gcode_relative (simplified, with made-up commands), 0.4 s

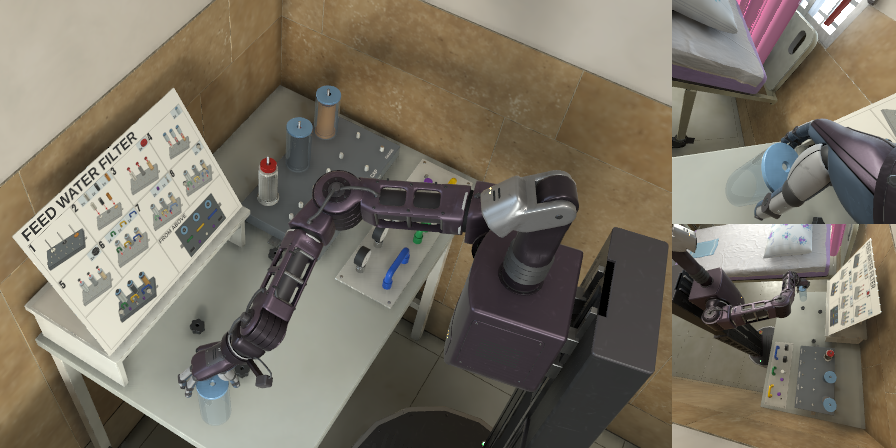R 500 181 111, 0 -1 -100, 88 48 0, 74, tips 12 -4 105, 20 83 106, 6 83 105, -8 34 56, -18 33 50. Base. Camera 164 738 1475, 14 -58 -80, -94 -33 7

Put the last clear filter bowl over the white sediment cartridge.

G91 G1 X0.0 Y0.0 Z0.0 A0.0 B0.0 C0.0 S62.5
M100 (thumb) 0.3 6.0 0.2
M100 (index) -0.1 -6.3 0.1
M100 (middle) 0.0 -8.4 0.0
